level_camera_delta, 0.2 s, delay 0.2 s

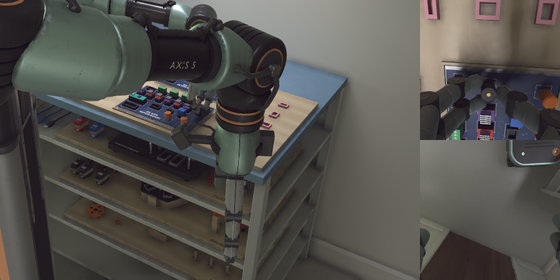R 60 515 600, 0 100 0, 0 0 100, 126, tips 0 -75 146, 12 74 147, -12 74 147. L 21 751 1288, 3 100 5, -49 5 -87, 11, tips 0 14 146, 12 -16 148, -12 -10 146. Base. Camera 1584, 4 55 83, 100 -6 0

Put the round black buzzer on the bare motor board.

R500500500 L500500500500500500489t500499500i500504499m500507497 B500500500
